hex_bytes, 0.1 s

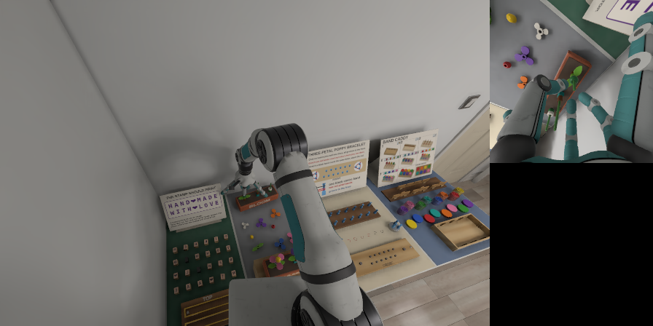R 2 856 619, 0 100 0, 6 0 100, 26, tips 0 -21 147, 112 -36 130, 12 17 146, -12 17 147, -108 -35 134. Base. Camera 1009, 0 73 69, 100 0 0

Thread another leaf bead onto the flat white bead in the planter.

7D77A38138197FC8E4D47800800800800800800800800800800800800800800800800800800
